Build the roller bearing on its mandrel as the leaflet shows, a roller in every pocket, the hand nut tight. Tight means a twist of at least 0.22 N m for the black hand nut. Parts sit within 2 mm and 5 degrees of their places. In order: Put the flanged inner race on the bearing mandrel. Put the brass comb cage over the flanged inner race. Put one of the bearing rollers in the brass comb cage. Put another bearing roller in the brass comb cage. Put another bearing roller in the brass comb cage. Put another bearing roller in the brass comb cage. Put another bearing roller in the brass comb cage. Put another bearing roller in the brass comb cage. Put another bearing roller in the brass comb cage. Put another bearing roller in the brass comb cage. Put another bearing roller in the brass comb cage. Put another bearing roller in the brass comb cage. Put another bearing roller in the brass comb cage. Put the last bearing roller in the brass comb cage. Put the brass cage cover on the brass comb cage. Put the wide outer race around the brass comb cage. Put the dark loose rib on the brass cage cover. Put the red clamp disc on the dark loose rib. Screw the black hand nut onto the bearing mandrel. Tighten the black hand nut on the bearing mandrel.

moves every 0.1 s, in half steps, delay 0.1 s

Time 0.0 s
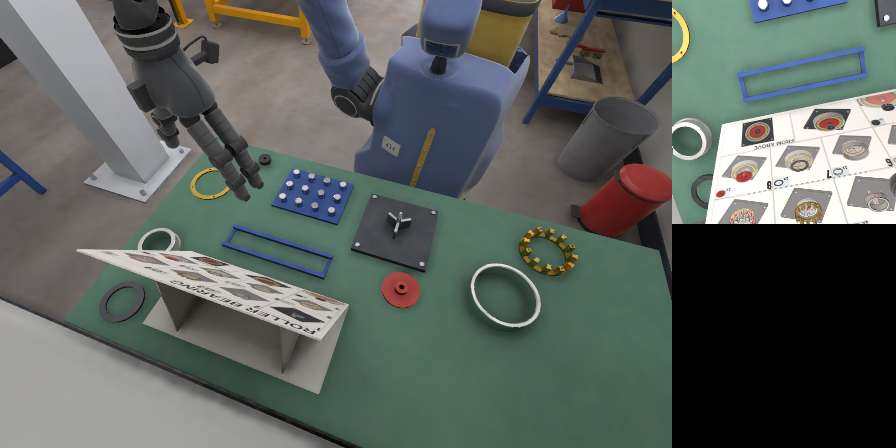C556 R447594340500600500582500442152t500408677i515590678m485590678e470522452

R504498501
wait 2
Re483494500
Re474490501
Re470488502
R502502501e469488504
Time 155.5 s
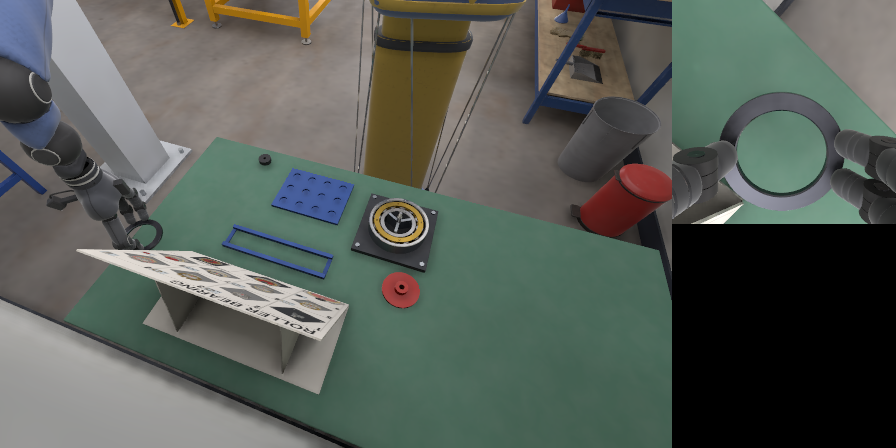C556 R385656352499600499466500594068t500455677i515545678m485546678e380513447

R579478575
R593480555
R602484537e498516512
R610488520e503518492
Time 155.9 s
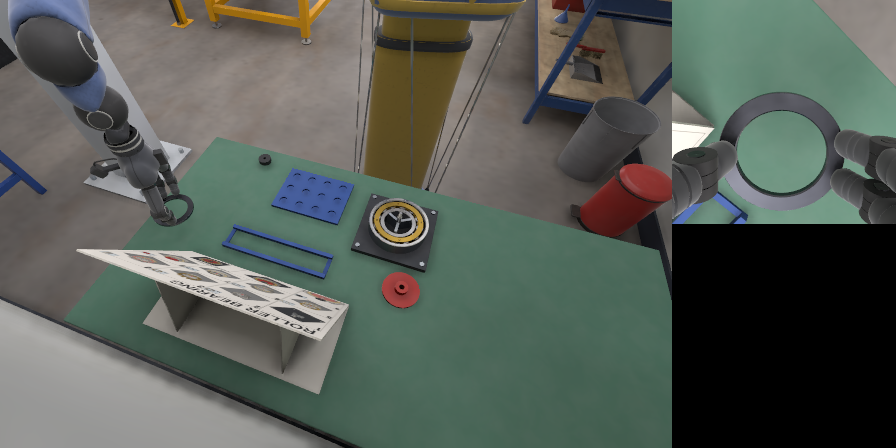C556 R404653365499600499466500594068t500455677i515545678m485546678e377514457

R612490508e508506467
R613490500
R611490498
R611490498
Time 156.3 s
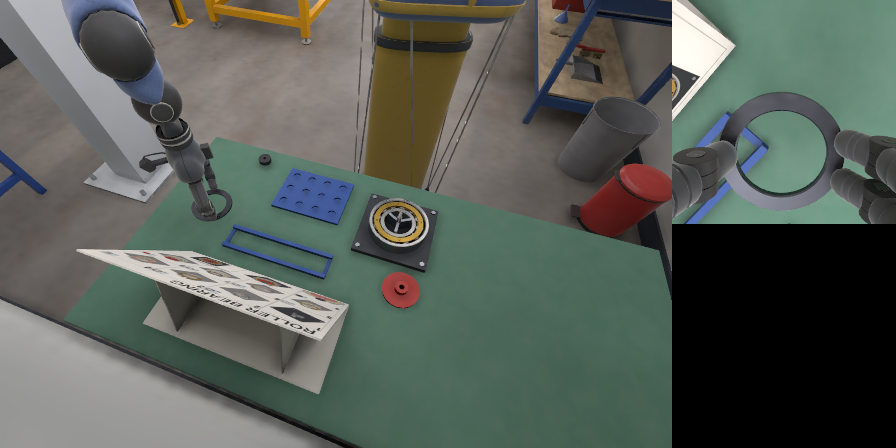C556 R429651365499600500467500594068t500455677i515545678m485546678e380515448

R611492499e522500438
R610490497
R610490495
R610494497
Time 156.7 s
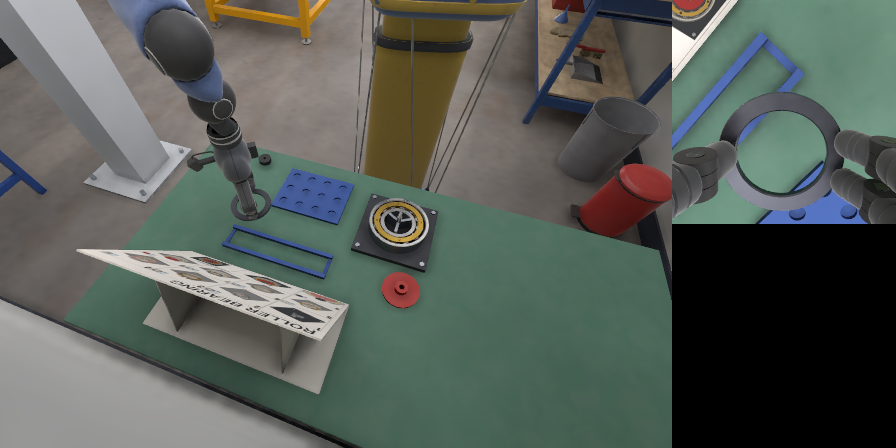C556 R453650364499600500467500594068t500455677i515545678m485546678e386515433

R610492497e537502426
R610490497
R611490498
R611492498
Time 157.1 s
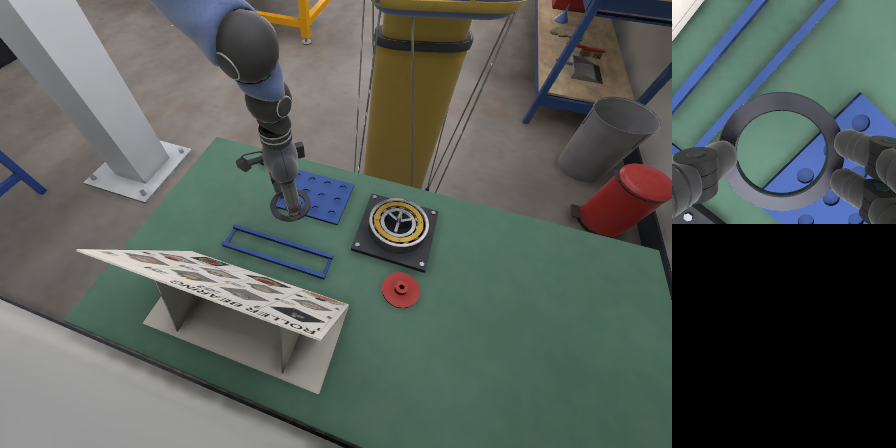C556 R478649363500600500467500594068t500455677i515545678m485546678e395517415

R610492497e556508422
R610492497e567488414
R610490497e570488417
R610490497e572500424
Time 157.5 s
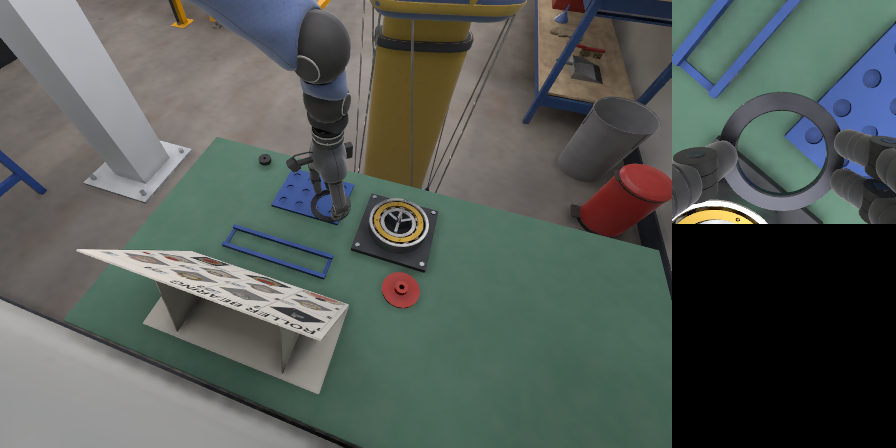C556 R502648362500600500467500594068t500455677i515545678m485546678e411516396

R610490497
R609492499
R607496498
R603512497e586522439
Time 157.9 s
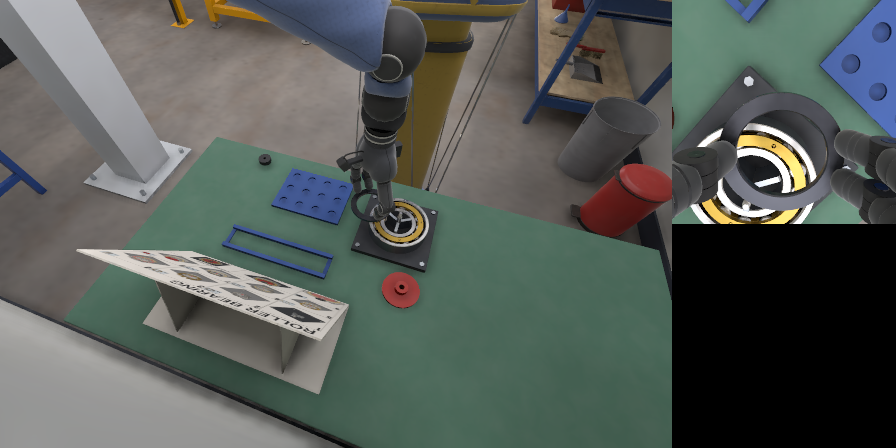C556 R526647361500600500467500594068t500455677i515545678m485546678e429518379

R591528496e578528449
R556546499e548538473
R521556501
R502536501
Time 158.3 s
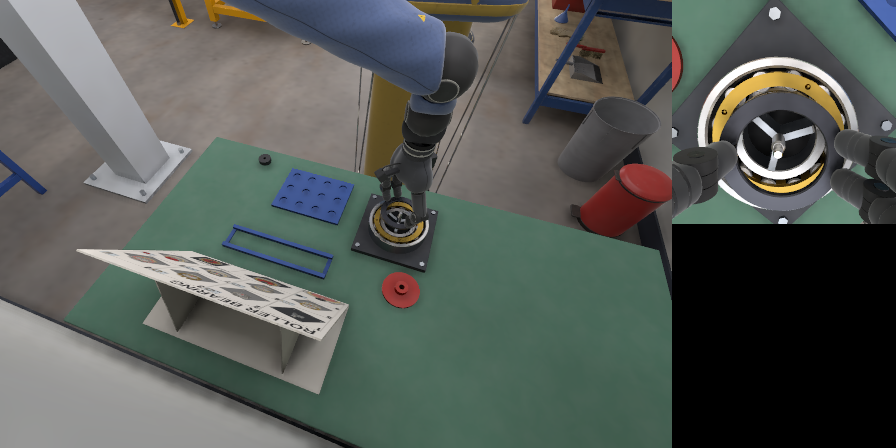C556 R539657360500600500467500594068t500455677i515545678m485546678e442526371

hold
hold
hold
R504504499
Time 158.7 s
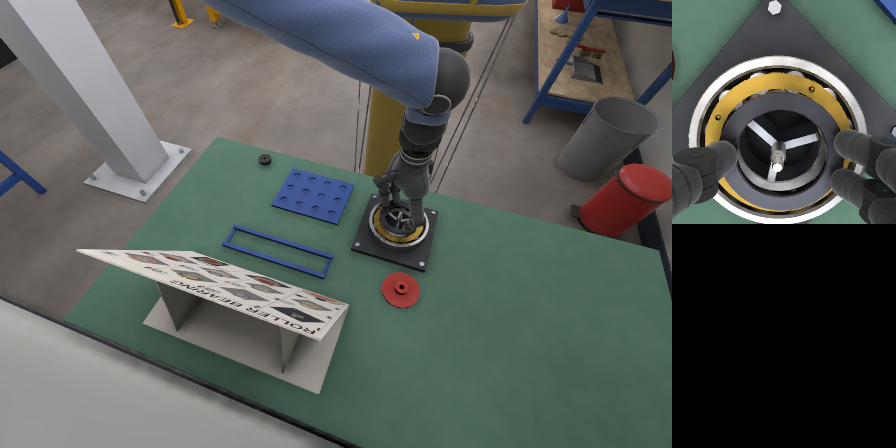C556 R539659360500600500466500594068t500455677i515545678m485546678e442527371

R503510497502500501500
R503512497
R502510501
hold
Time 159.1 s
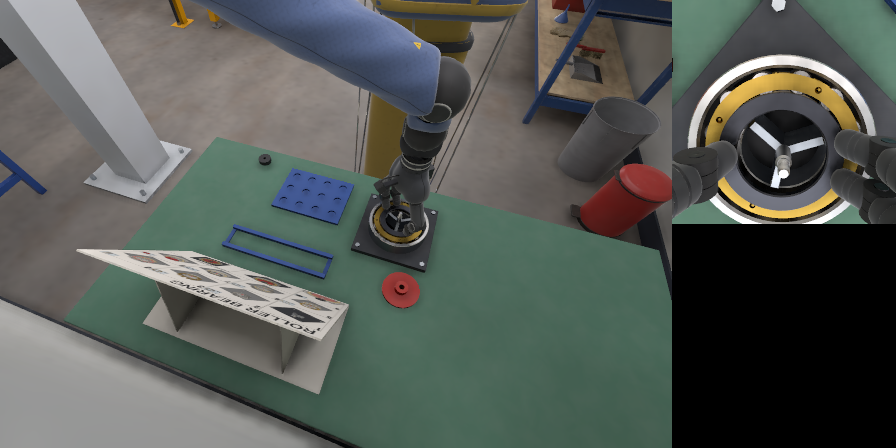C556 R539662359500600501466499594068t500455677i515545678m485546678e443529371

hold
hold
R504498501
hold
R501498503
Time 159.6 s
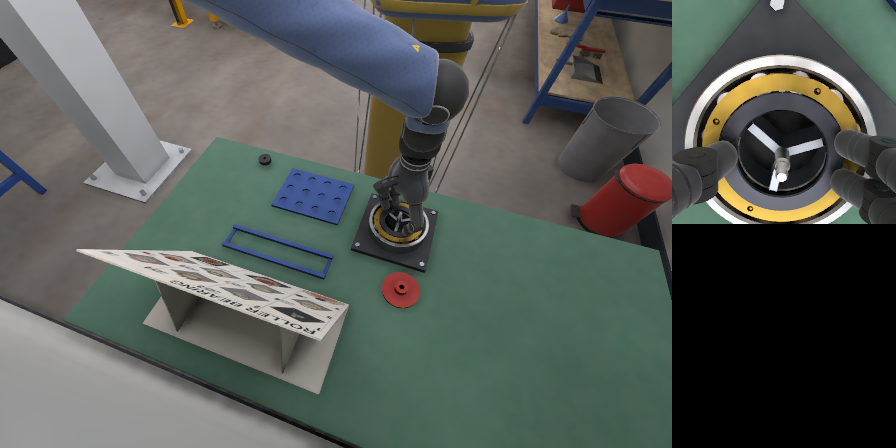C556 R539662359500600501466499594068t500455677i515545678m485546678e443529371

R501498503
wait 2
Rt500522495i500483497m500482497
Rt500510498i500492499m500491499
Rt500498500i500502500m500501500
Rt500493500i500505500m500505500
Rt500492500i500506500m500506500
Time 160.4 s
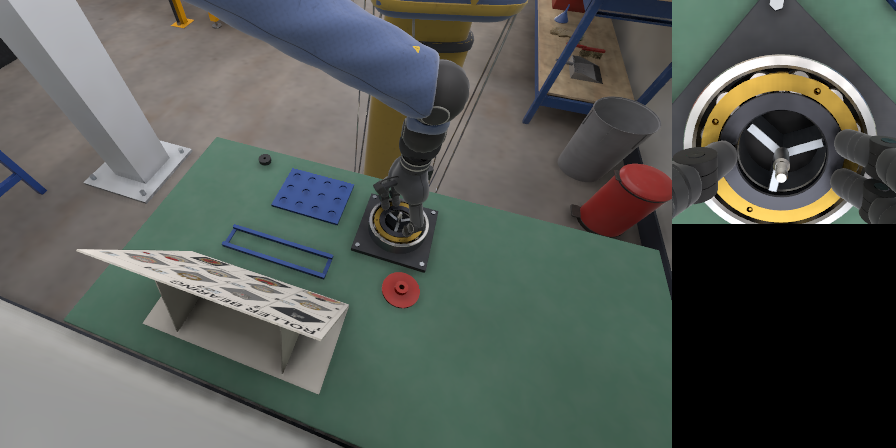C556 R539662359500600501466499594070t500454677i515546678m485546678e443529371

Rm500505500
Rt500498500m500502500
Ri500501500
R503486499500498500500
R502464494
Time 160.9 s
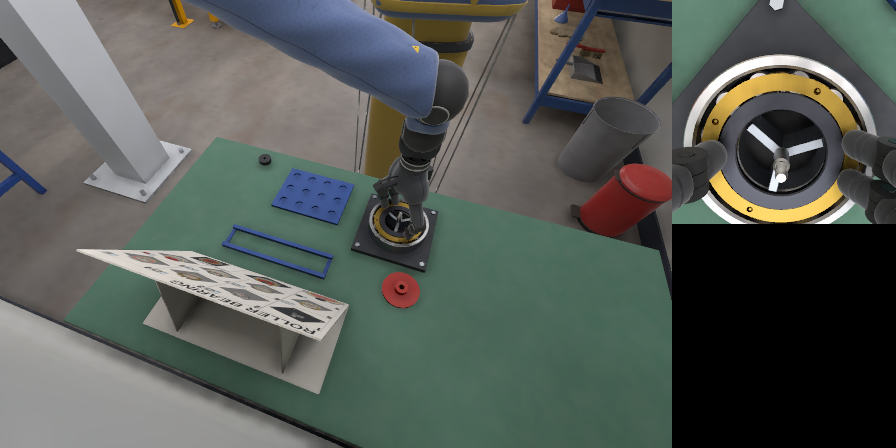C556 R539662359500600501466499594080t500448677i515551678m485551678e443528371

R501450475500492500500
R500448447499482502500
R498462423499476502500e510460491
R498484410500472500500e517474489
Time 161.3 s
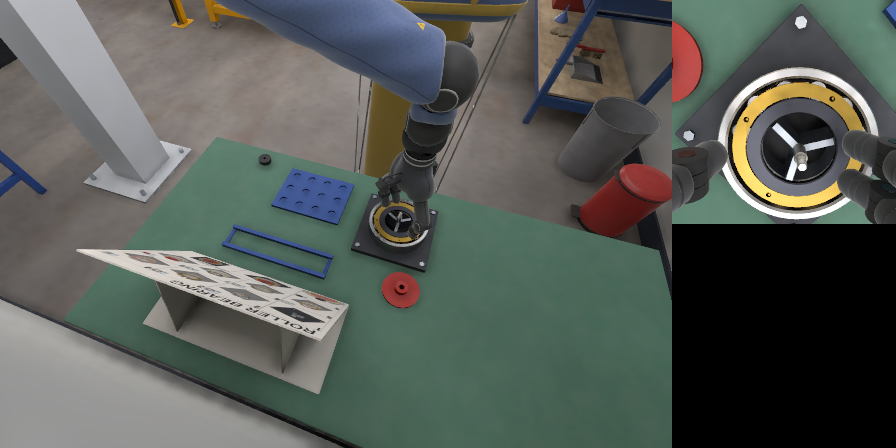C556 R539652350500600500457500590080t500448677i515551678m485551678e444520370

R497502408500472500500e521492488
R496514409498472499500e526502486
R499526415498472499500e529508485
R497544425497476501500e531522486
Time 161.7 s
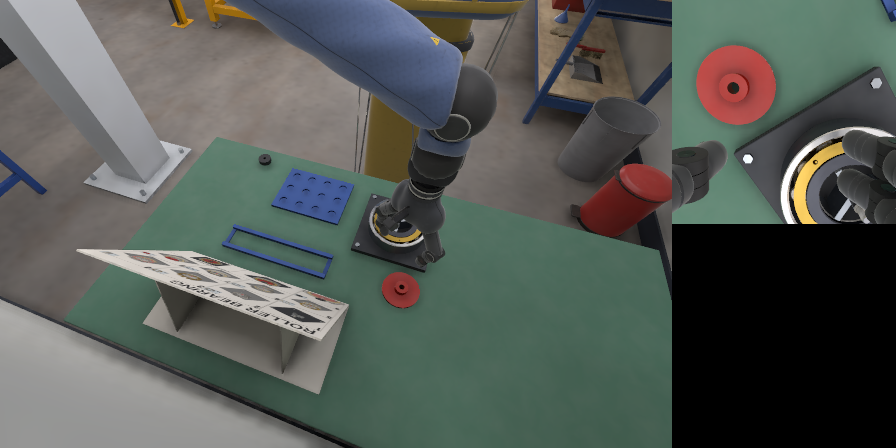C556 R538654330500600501438499579080t500448677i515551678m485551678e450519366

R499552444497482501500e530530487
R500554470498490499500e519534494
R501540490
R503516499
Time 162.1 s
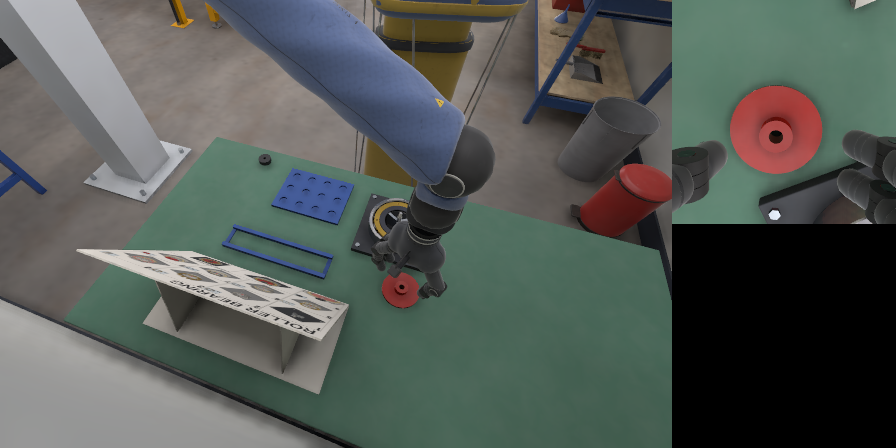C556 R537666319500600501430499571080t500448677i515551678m485551678e455525364

hold
hold
hold
hold
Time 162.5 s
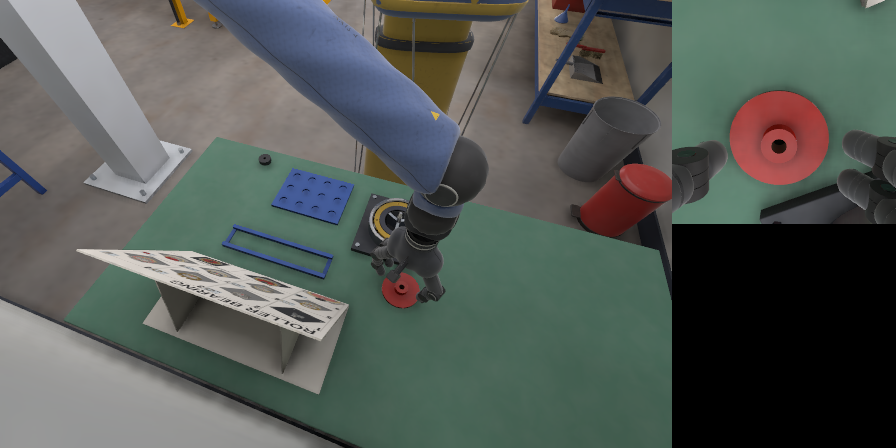C556 R537667319500600500430500571080t500448677i515551678m485551678e455525364

hold
hold
R499496502
hold
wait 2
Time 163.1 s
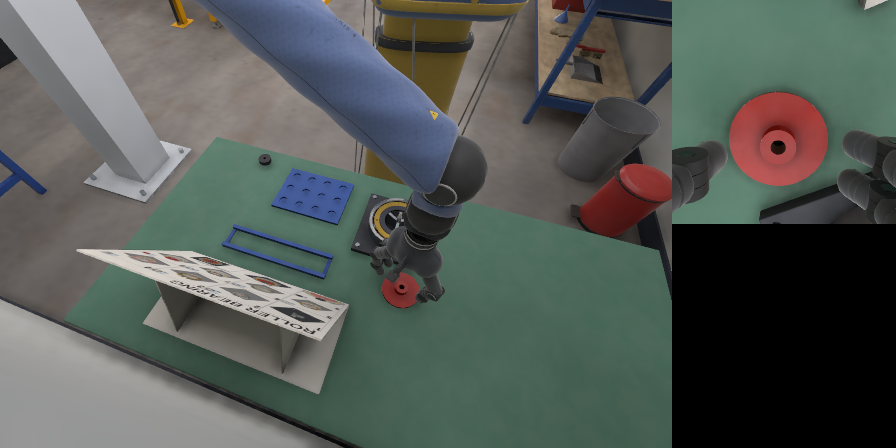C556 R537667319500600500430500571080t500448677i515551678m485551678e455525364

R504512499t500502500i500498500m500498500
R504526499t500510499i500492499m500492499
R504524499t500503500i500498500m500498500
R503516499t500512498i500490499m500490499
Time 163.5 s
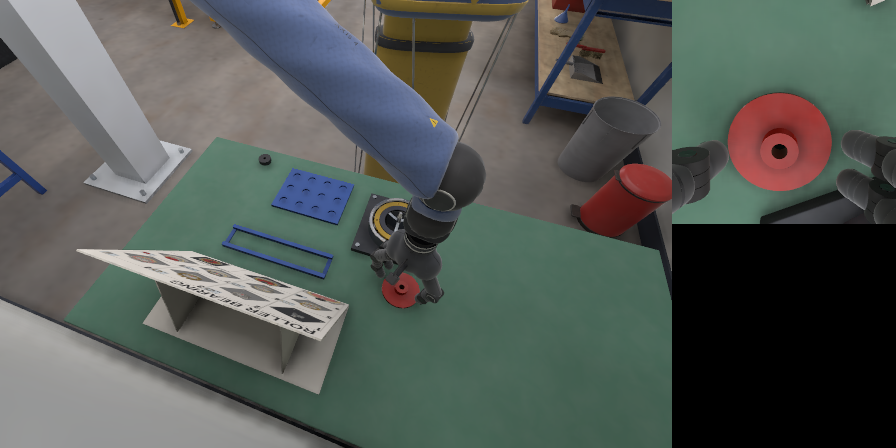C556 R537671319500600501430499571071t500453676i515547678m485547678e456528364

R501514503t500498500i500501500m500500501
R501510504m500501500
R501504503
Rm500502500
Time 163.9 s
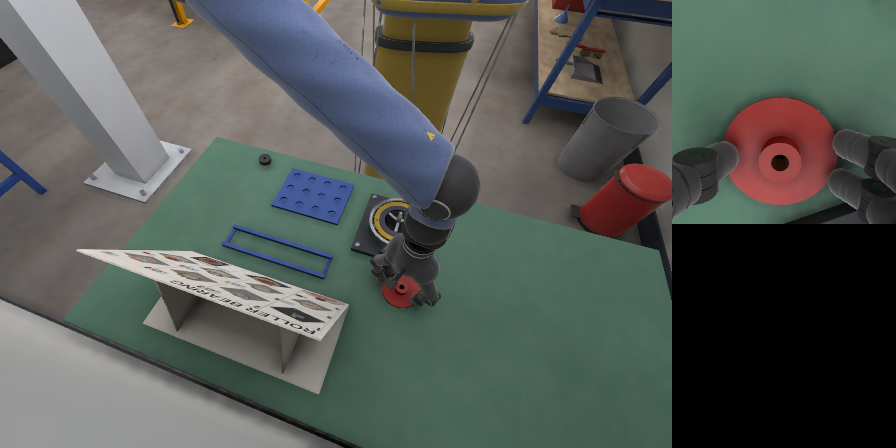C556 R537674318500600500430500571069t500454676i515546678m485545678e457530364

Rt500498501
hold
Rt500504501i500496501m500496500
Rt500512500i500488500m500488500
Rt500512500i500488500m500488500
Rt500512500i500488500m500488500
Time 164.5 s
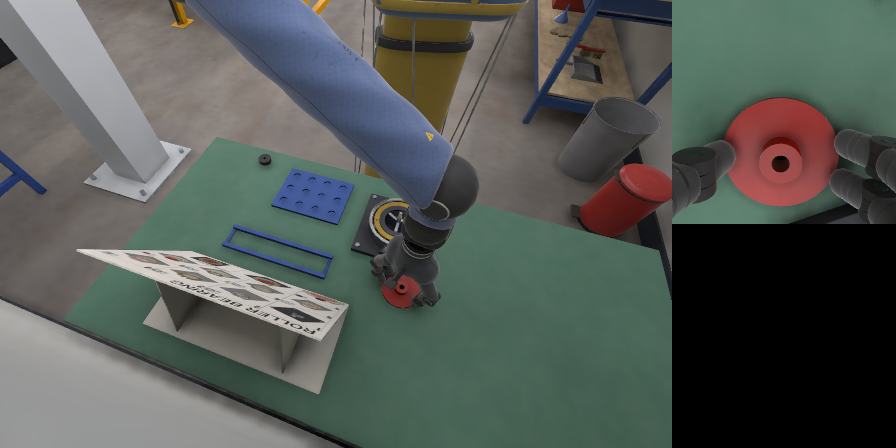C556 R537674318500600500430500571060t500458677i515541678m485541678e456530364

Rt500505498i500497499m500497499
Rt500514496i500490498m500490498
Rt500523493i500483496m500483496
Rt500525493i500481496m500481496
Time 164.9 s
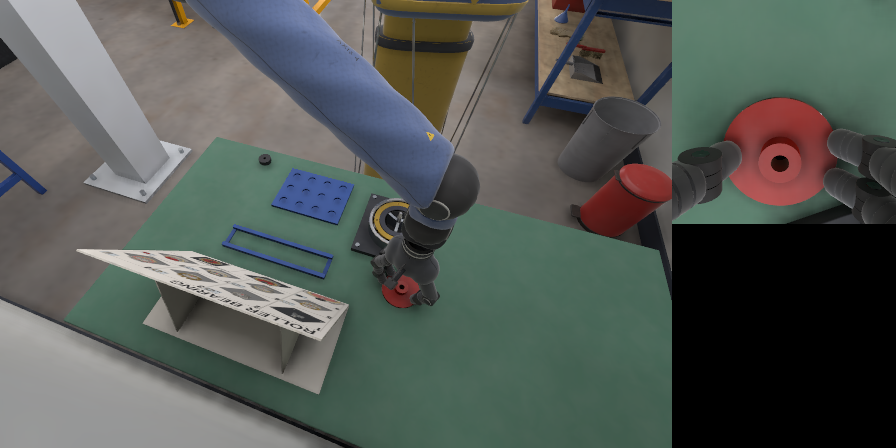C556 R537674318500600501430499571059t500458677i515540678m485540678e457530364

hold
R501490503
R502474505
R503448516t500525493
R503430533
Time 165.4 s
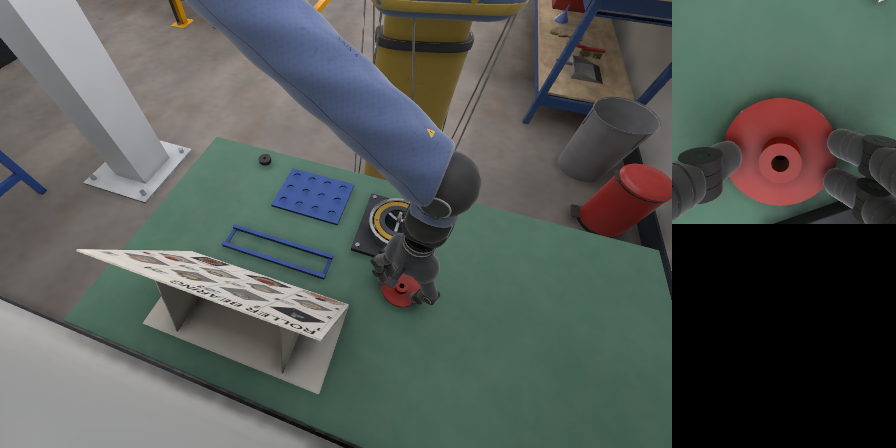C556 R537670319500600500430500571059t500458677i515540678m485540678e454527365

R505428557
R508436577e470464513
R508448590e473468511
R508458596
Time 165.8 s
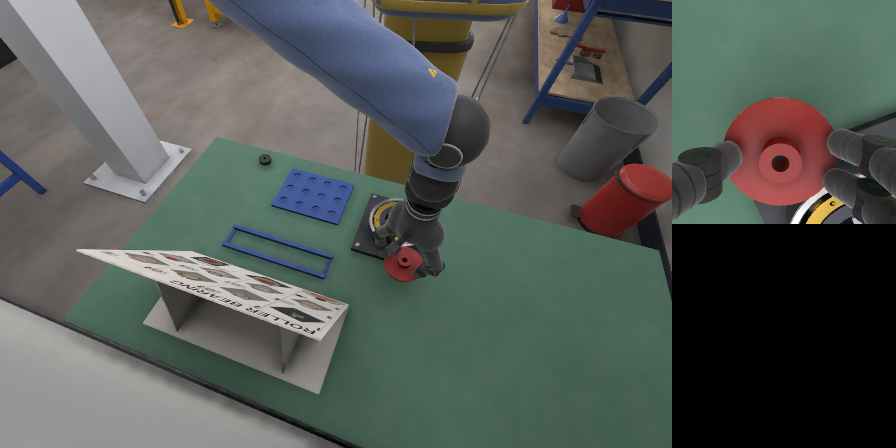C556 R538655332500600499430501571059t500458677i515540678m485540678e447518368

R506466602
R507470598
R504492582
R506508560
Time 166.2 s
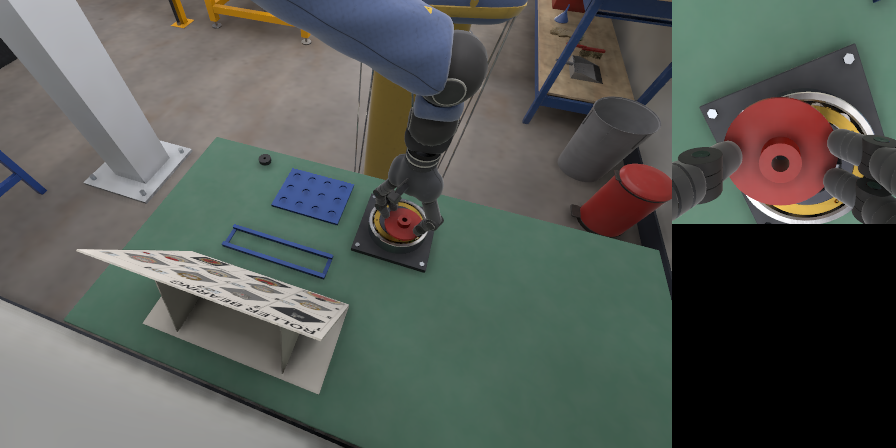C556 R539649354500600499430501571059t500459677i515540678m485540678e442517370

R505510534
hold
hold
hold
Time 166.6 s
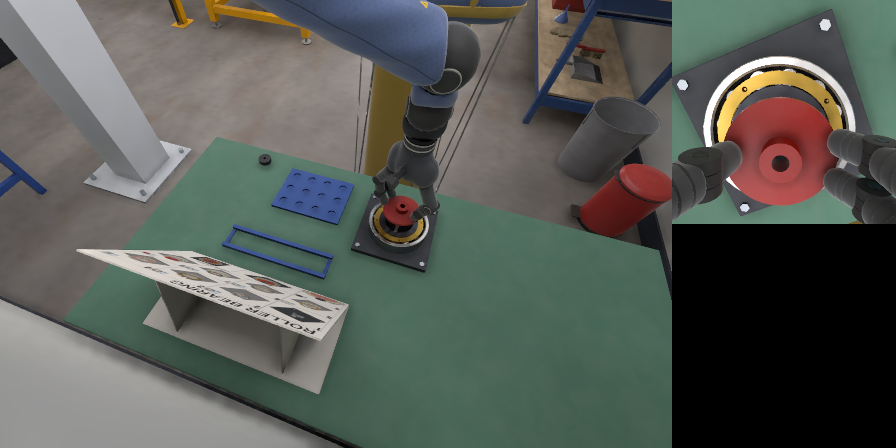C556 R539651359500600500430500571059t500459677i515540678m485540678e442518370

R502506501
R503516499
R504526501
R504532501
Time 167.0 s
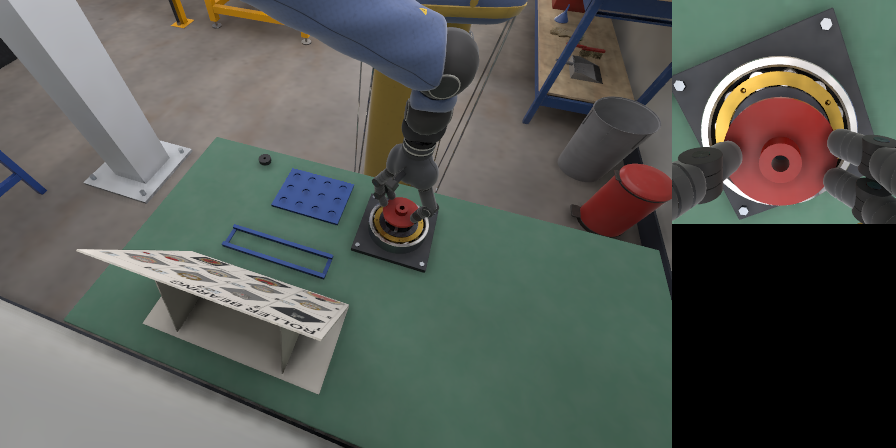C556 R539654359500600500430500571059t500458677i515540678m485540678e443521370

R504532501
R502526501
R501514503
hold
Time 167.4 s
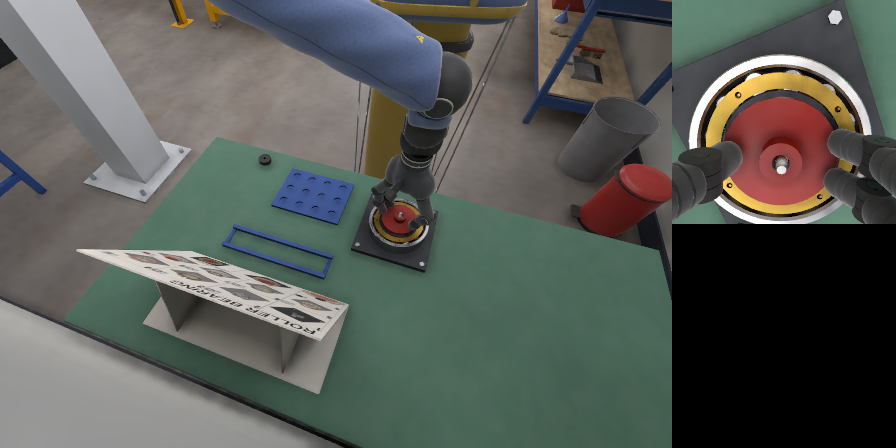C556 R539661359500600500430500571059t500459677i515540678m485541678e444526370

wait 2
Ri500481496m500481496
Rt500517496i500487497m500487497
Rt500504499i500498499m500498499
Rt500495500i500505500m500505500
Rt500493500i500507500m500506500
Rt500492500i500507500m500507500
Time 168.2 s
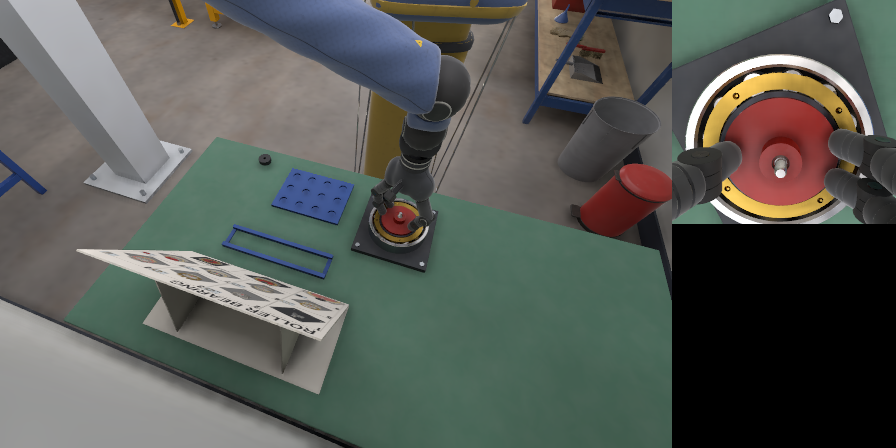C556 R539661359500600500430500571065t500456676i515543678m485543678e444526370

Rt500493500i500504500m500504500
Ri500501500m500501500
R501494503t500499500
R496472505t500502500
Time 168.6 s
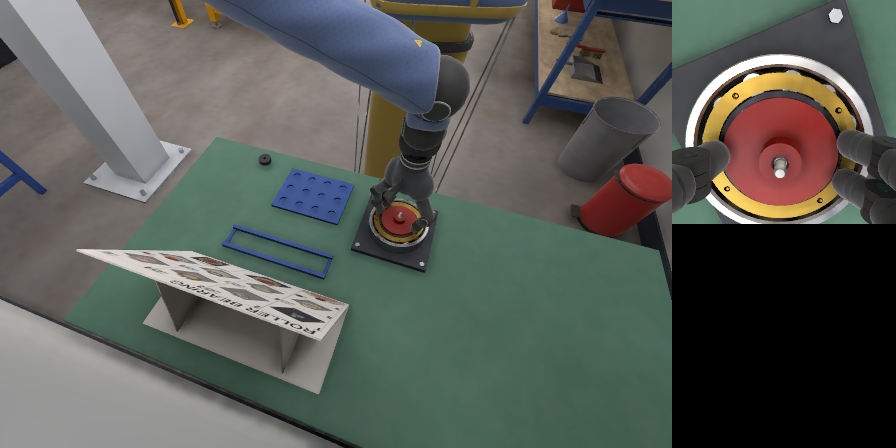C556 R539661359500600500430500571075t500450676i515547678m485547678e443526370

R485448514500498500500
R459446532e451462529
R436462549e431470545
R422484557500498500500e418486558
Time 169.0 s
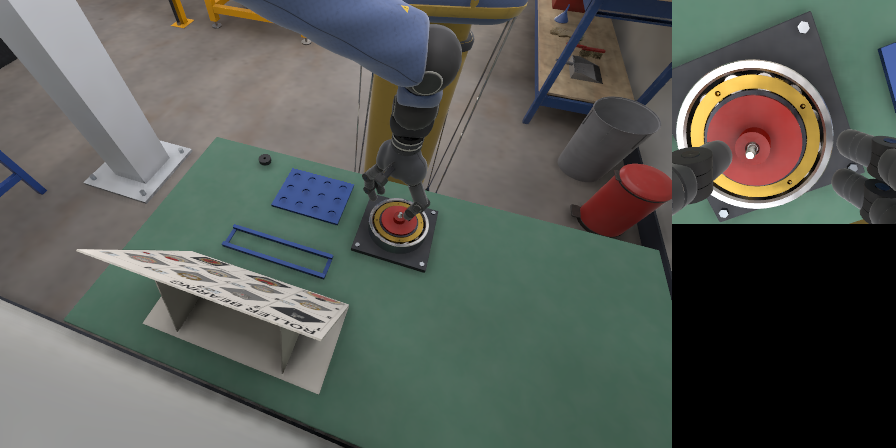C556 R530651366500600500429500571073t500451676i515547678m485547678e433518376

R417504559e418498564
R416514561502498501500
R419514560
R418516562502498501500
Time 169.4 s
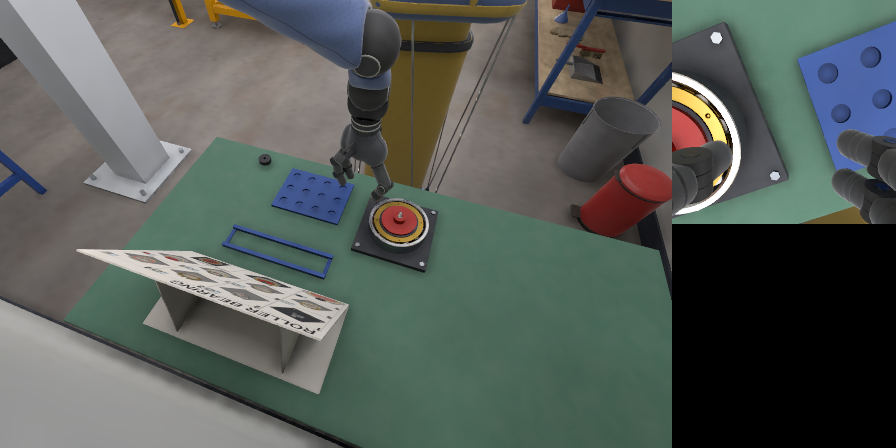C556 R510654379500600500428500569073t500452676i515547678m485547678e415519392

R419514560500496500500
R419516560e426504593
R418516562499498502500
R417514559
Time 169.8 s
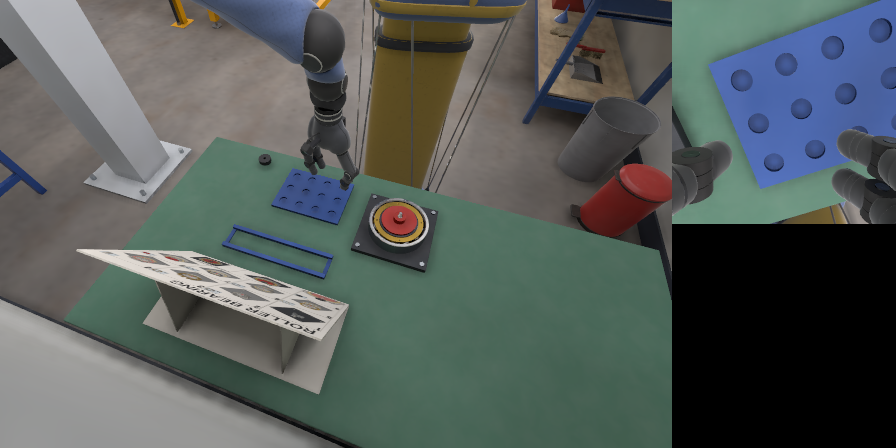C556 R491658392500600500426500568073t500452676i515547678m485547678e398521412

R419514560500498500500
R419516560e435502623
R417516559500498500500e444498626
R420514558
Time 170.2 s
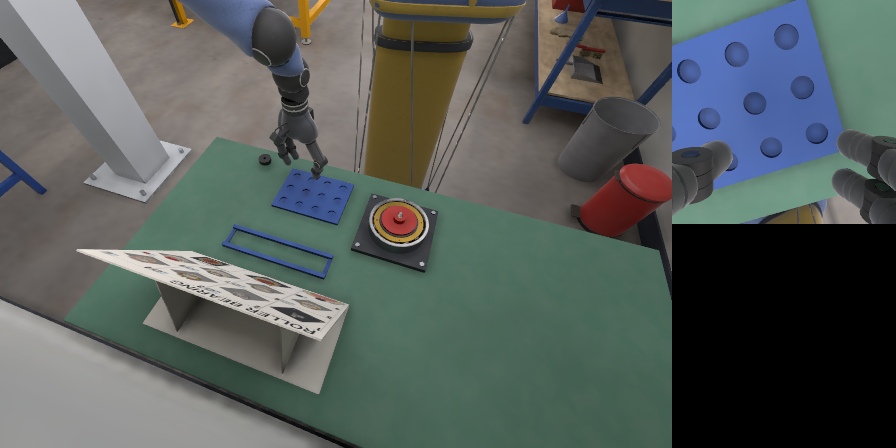C556 R472662405500600500425500566073t500452676i515547678m485547678e384521438

R420514558499498502500
R419516560499496502500
R420516558
R431512550
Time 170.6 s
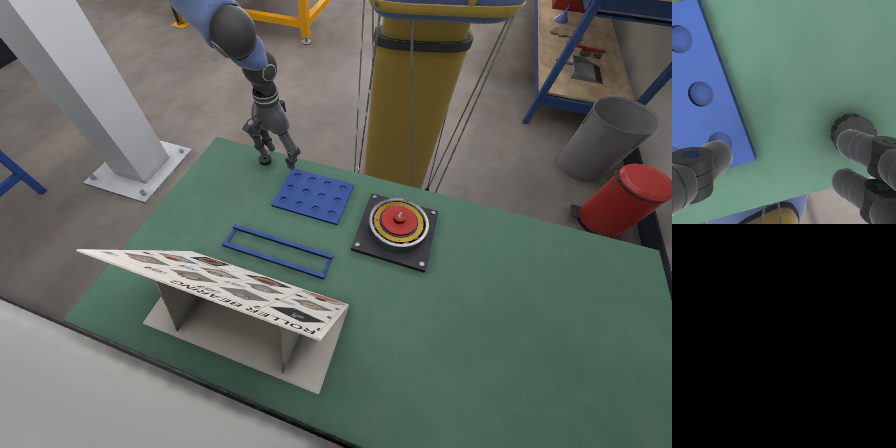C556 R453666418500600500424500565073t500452676i515547678m485547678e375522468

R448508539e486506603
R472502520e495508562
hold
R503496499
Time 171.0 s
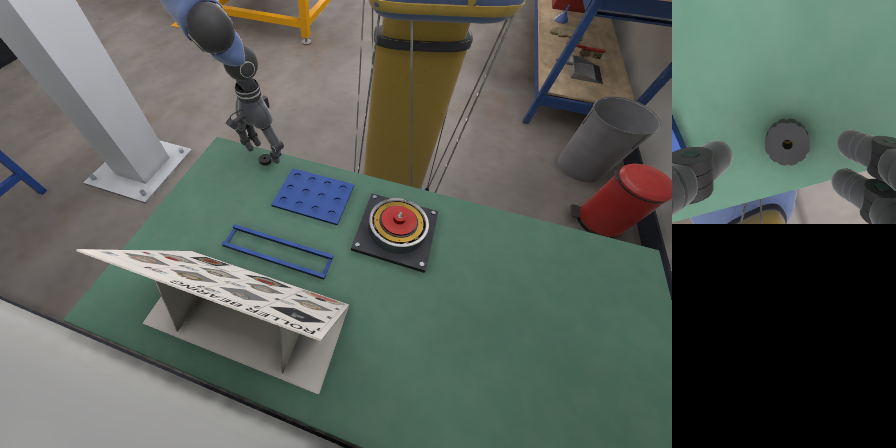C556 R445667424500600500424500565073t500452676i515547678m485547678e374523481

hold
R501500503t500504500i500496500m500496500
R499514502500498500500t500512500i500488500m500488500
R498526499t500512500i500488500m500488500e503516499
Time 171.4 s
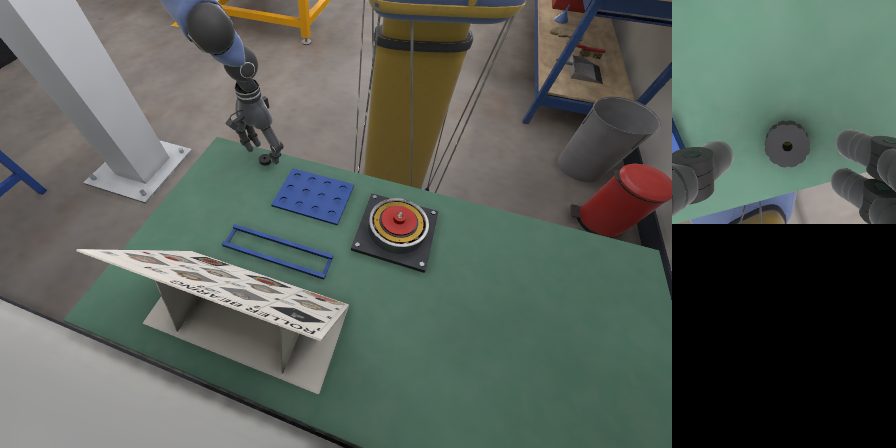C556 R445669424500600500424500564065t500455677i515543678m485543678e374523481

R499528497t500502500i500498500m500498500
R502524501t500510498i500492498m500492498
R502512501t500503499i500497499m500497499
Rt500513497i500490498m500490498
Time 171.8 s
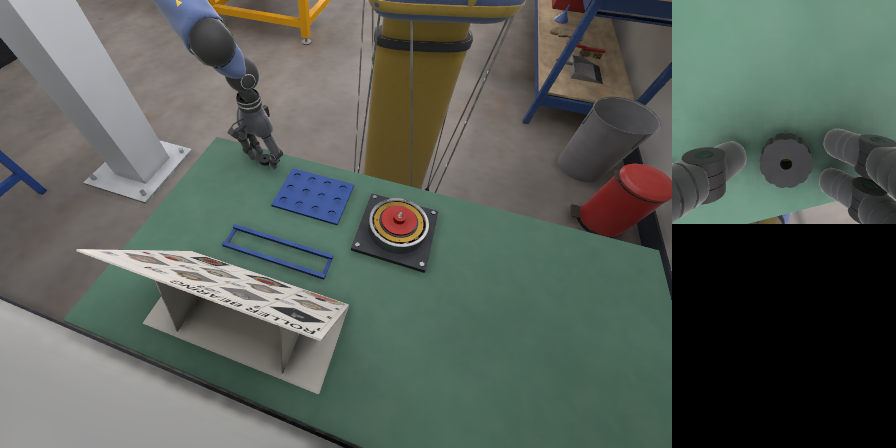C556 R444674423500600500423500564045t500466675i515534677m485534677e374526479

Rt500499501i500500501m500500501
Rt500505500i500496500m500496500
Rt500500502i500499501m500499501
Rt500503501i500496501m500496501
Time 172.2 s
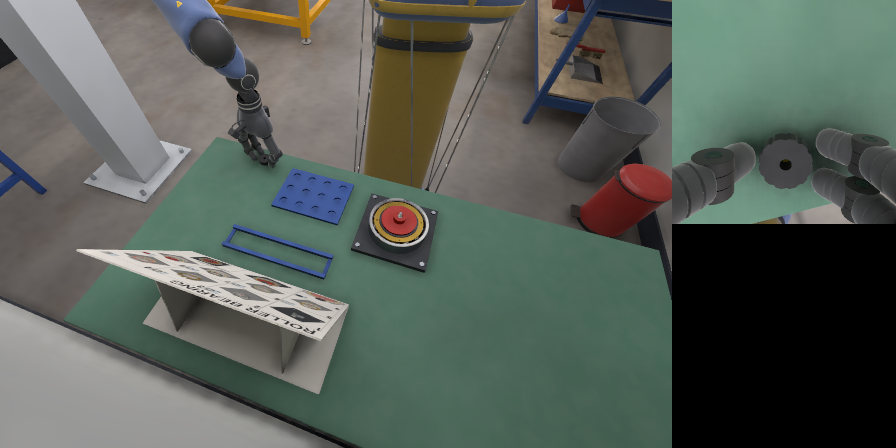C556 R444674423500600500423500564038t500470676i515531677m485530677e374526479

Rt500503501i500496501m500496501
Rt500504500i500496500m500496500
Rt500505500i500495500m500495500
Rt500499500i500495500m500499500
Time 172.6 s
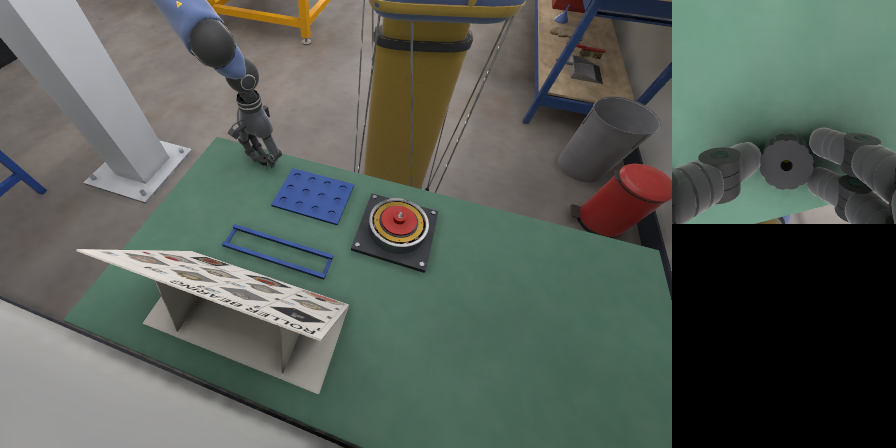C556 R444674423500600500423500564031t500473677i515526678m485527678e374526479

Rt500499500i500495500
Rt500504499i500497499m500496499
Rt500515496i500493497m500490497
Rt500516495i500492497m500489497
